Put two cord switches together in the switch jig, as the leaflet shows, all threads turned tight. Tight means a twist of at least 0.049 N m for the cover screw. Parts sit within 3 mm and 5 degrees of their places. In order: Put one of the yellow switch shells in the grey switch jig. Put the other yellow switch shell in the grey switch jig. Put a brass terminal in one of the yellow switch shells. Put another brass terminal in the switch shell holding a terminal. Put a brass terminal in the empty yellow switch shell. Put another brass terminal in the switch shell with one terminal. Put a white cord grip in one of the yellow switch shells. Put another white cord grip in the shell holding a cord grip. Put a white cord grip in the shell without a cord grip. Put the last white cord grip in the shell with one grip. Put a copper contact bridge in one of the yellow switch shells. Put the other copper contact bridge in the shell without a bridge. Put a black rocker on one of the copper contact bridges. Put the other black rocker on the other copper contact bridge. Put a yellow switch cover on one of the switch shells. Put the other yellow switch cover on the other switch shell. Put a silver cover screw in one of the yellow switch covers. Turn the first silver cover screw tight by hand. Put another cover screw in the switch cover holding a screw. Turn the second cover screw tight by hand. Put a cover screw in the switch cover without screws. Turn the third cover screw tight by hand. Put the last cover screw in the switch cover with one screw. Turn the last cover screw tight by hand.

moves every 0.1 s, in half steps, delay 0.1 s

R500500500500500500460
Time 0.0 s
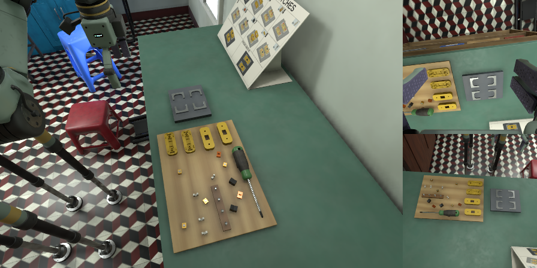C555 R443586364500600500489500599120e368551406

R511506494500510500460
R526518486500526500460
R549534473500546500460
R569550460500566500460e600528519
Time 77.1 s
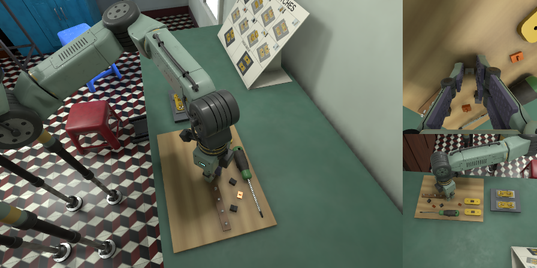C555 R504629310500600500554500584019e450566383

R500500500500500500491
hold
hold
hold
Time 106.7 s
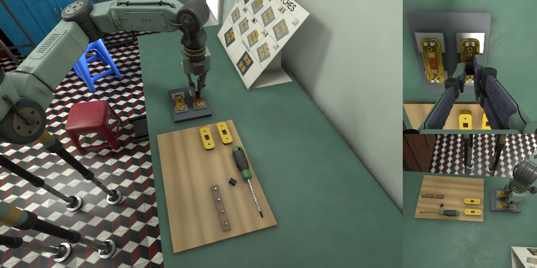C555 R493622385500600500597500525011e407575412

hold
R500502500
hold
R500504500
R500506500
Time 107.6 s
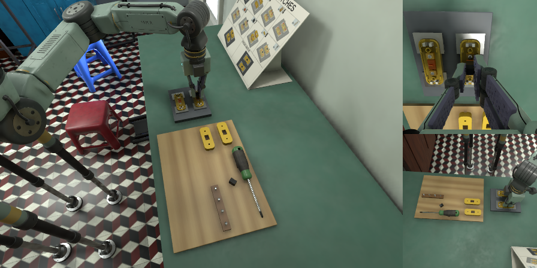C555 R493624385500600500597500525011e407577412

hold
hold
R500500500500500500510
R500500500500500500507
hold
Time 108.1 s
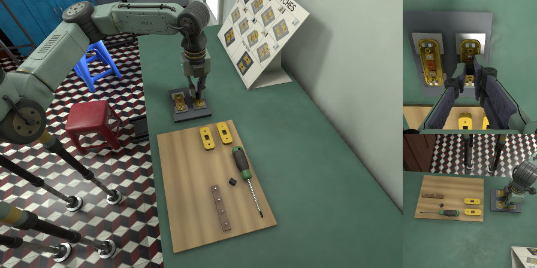C555 R493625385500600500597500525017e407577412

hold
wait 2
R500488500
R501476496
R508470477500494500500
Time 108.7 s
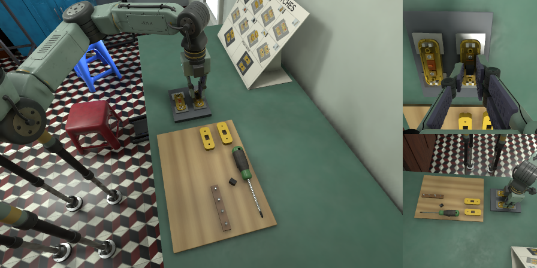C555 R493623385500600500597500525018e408576412

R513474453500488500500e528480488
R525480417500478500500e550476479
R534488386500470500500e567474470
R541494365500466500500e583476460
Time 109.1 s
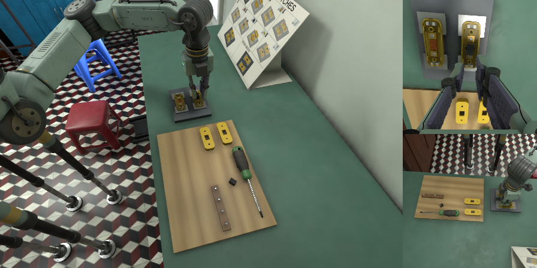C555 R496618373500600500593500536018e417571408

R541498363500464500500e586476452
R541498361498462500500e589480445
R539500362498462500500e589482437
R542500359498462500500e590484427
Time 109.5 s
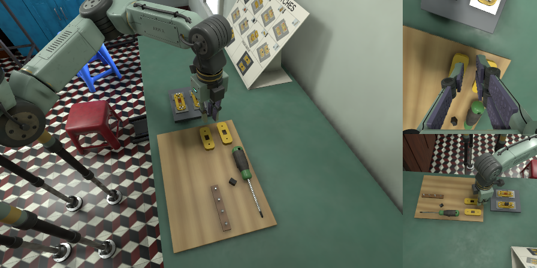C555 R505618346500600500582500558018e435567397

R541502361500462500500e587486420
R539506366500464498500e581492417
R534512380500468498500e569496421
R528520409498476498500e550502439
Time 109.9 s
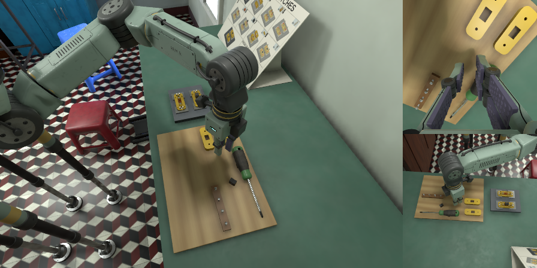C555 R513619317500600501564500577018e452564380

R519526440498484500500
R510526471498492500500
R503520492
R500514500
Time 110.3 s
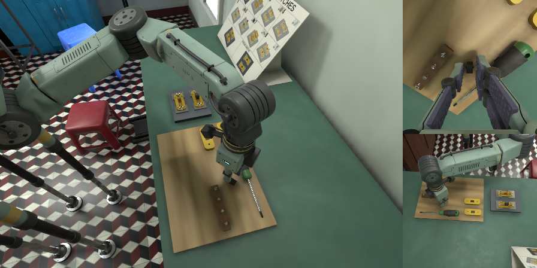C555 R516623306500600500556500583018e457566374

R500510502
hold
hold
hold
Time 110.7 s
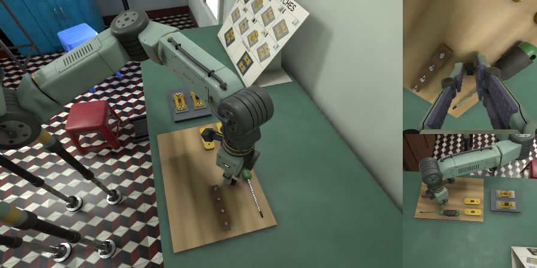C555 R516625306500600500556500583018e457567375

R500502502500502500500
R500508502500504500500
R500516502
R500520500
R500518500
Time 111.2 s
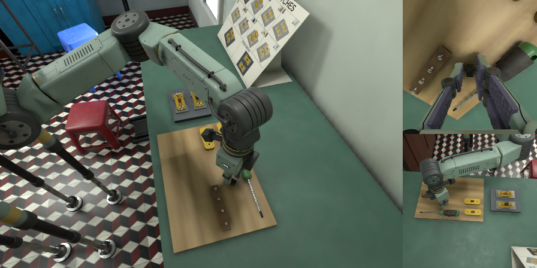C555 R516627307500600500557500582018e457569375

R500512498
hold
hold
R500500502500500500490
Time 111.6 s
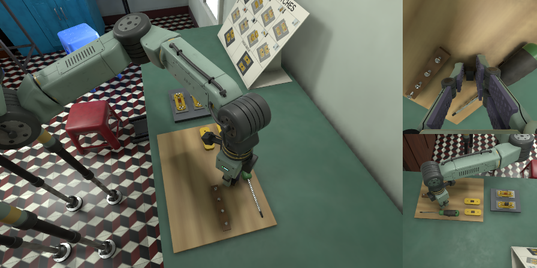C555 R516629307500600500557500582018e457570375

hold
R500500500
hold
hold
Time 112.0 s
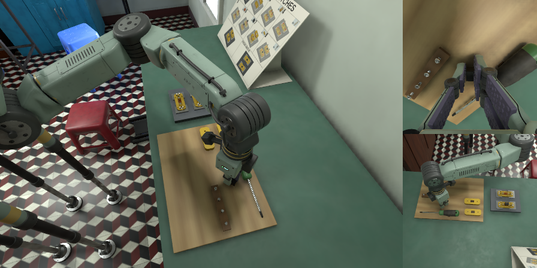C555 R516629307500600500557500582011e457570375

hold
R500488500500500500497
R500476500500500500497e496482497
R500466500500500500497
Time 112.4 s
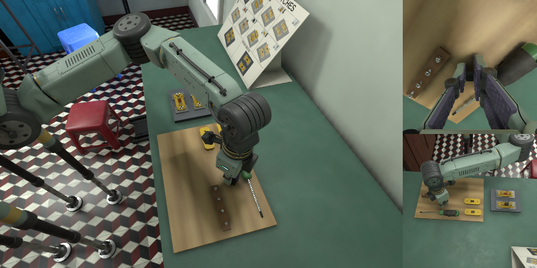C555 R516627307500600500557500582011e457568375

R500468500500500500497
R500470500500500500497
R497472504
R491472519500504500500
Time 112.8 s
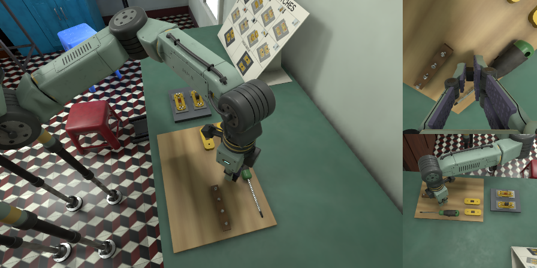C555 R516621307500600500557500582011e456565375

R480474537500510500500
R465480570500518500500e453488556
R451488594500526500500e434494575
R445494611500530500500e420504585
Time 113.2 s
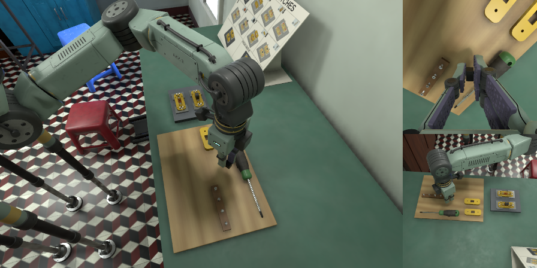C555 R510616319501600500567500575011e447563385

R440498616500530500500e412512584
R439500620502530502500e407516579
R439500620502532502500e404518570
R439500620502532502500e401522564
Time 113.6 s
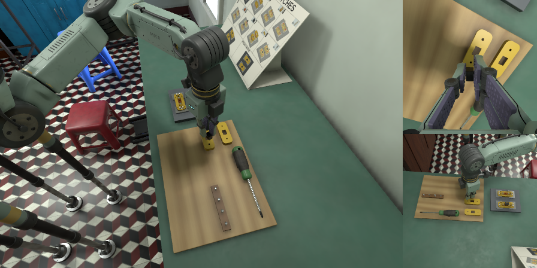C555 R497616343501600500581500559011e428566401

R439502620500532502500e396524557
R440502618500532502500e398524547
R440504616500532500500e399526539
R443508611502530500500e404520530
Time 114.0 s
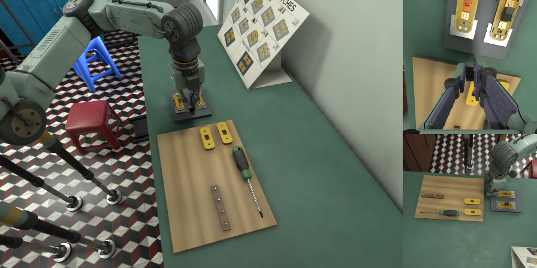C555 R485616368501600499592500538011e407572412

R448516599502526502500e412496517
R463524573502518502500e432494510
R477528545502512500500e459502506
R491522519
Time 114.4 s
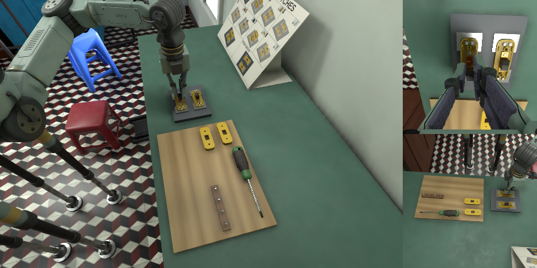C555 R476621383500600500597500525011e392573414

R497514506
R500506500
hold
hold
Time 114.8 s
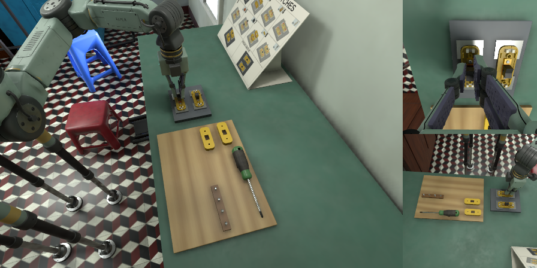C555 R476622384500600500597500524011e392573415

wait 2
R500502500
hold
R500504500
R500506500
R500508500
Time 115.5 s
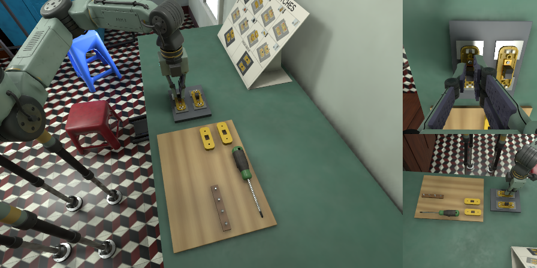C555 R476623384500600500597500524011e392574415

R500508500
R500508500
hold
hold
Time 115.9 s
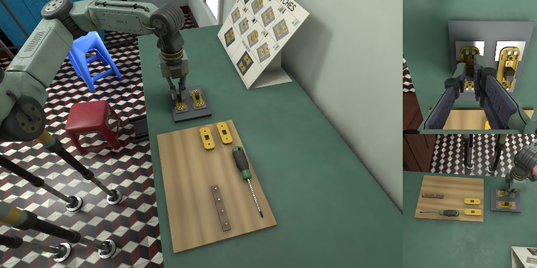C555 R476625384500600500597500524011e392575415

hold
R500500500500500500507
hold
hold
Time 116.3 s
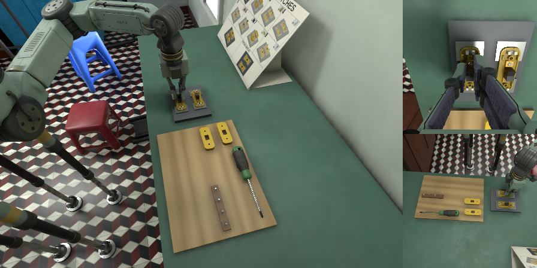C555 R476625384500600500597500524015e392575415

hold
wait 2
R500488500
R501476496
R511470483
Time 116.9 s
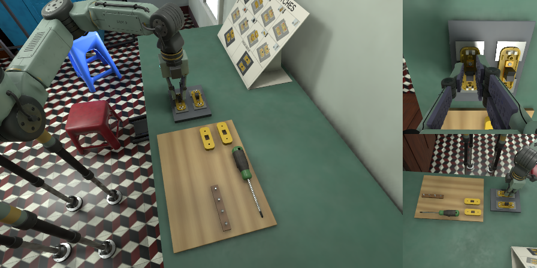C555 R476623384500600500597500524018e392574415

R522474463500500500523e536480491
R538482435e559478487
R550488412e580478480
R552494411e584484476
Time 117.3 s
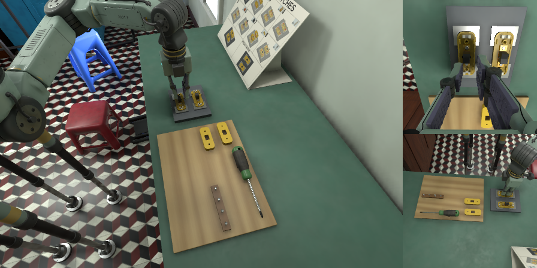C555 R482618375500600500597500524028e403570412

R546498422e574490477
R543500428e569490474
R544504422e571492470
R549510414e578494463
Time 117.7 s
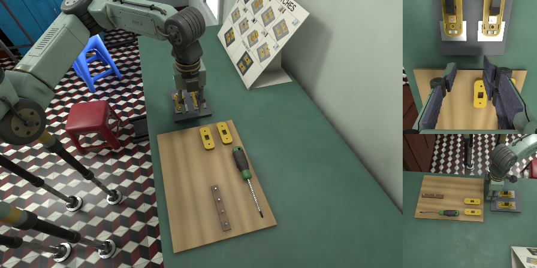C555 R491618358500600501597500524041e418567407

R552516411e583500458
R541526431e566510466
R527532456e539514480
R511526483e515508492
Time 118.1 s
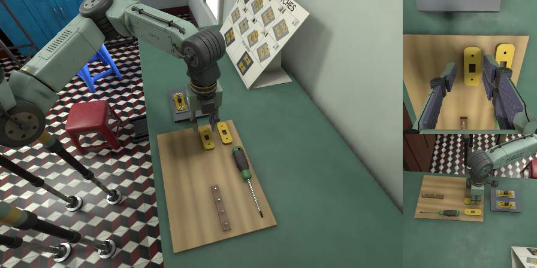C555 R500622343500600501597500524041e432568400

R503512494e502506500
R500504500e497504504
hold
hold
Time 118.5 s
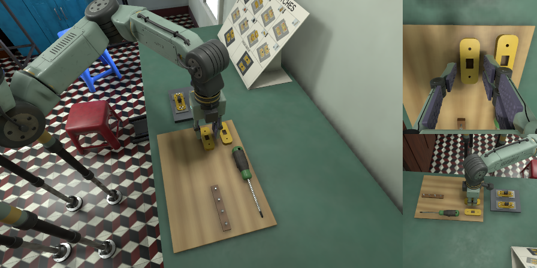C555 R501625341500600500597500524041e432569400

hold
R498510502
R498520502
R500524502
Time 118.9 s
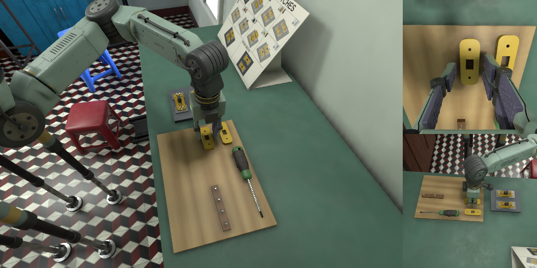C555 R501627342500600500597500524041e432570400

R500520500
R500514500
R500510500
hold
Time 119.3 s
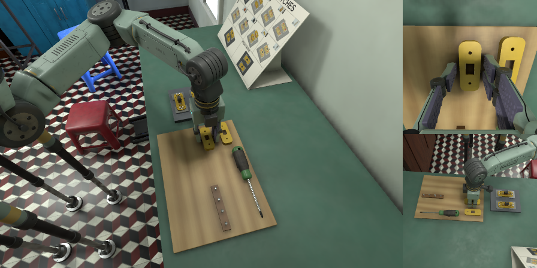C555 R501630342500600500597500524041e432572400

hold
hold
R500500500500500500485
hold
hold
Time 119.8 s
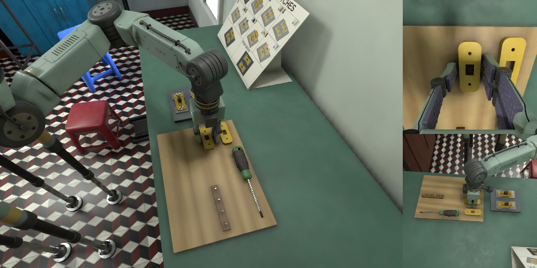C555 R501630342500600500597500524036e432572400

hold
hold
hold
R500500500500500500493
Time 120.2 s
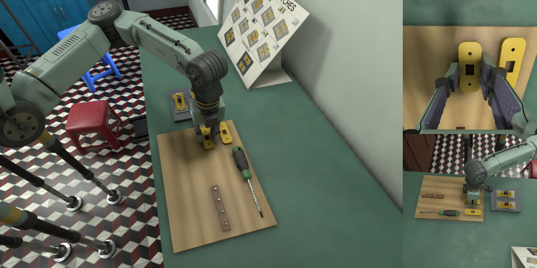C555 R501630342500600500597500524031e432572400

R500500500500500500504
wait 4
R500488500
R498476502
R497460508e492478499
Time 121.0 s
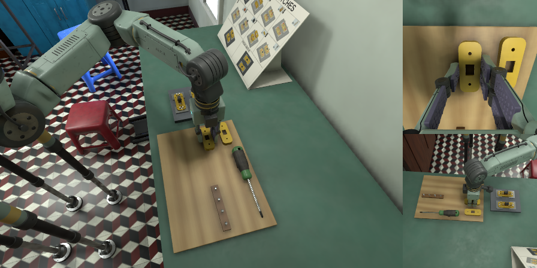C555 R501629342500600500597500524031e432571400

R497452520e483474504
R492450553e465478515
R485458585e447486526
R481474596e441498531
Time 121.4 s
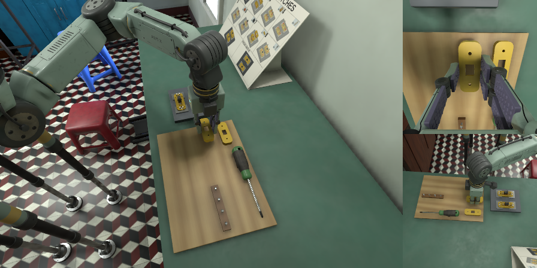C555 R500619349500600500597499524031e425567403

R483488588e447504526
R485498585e452506523
R486502581e457508520
R483508588e455510519
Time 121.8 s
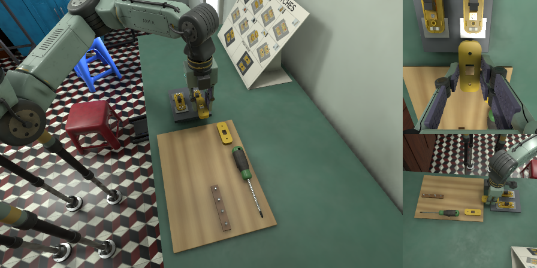C555 R496617367500600500597500524031e415568408

R482512592e453514519
R487520575e463514515
R490524551
R497520522
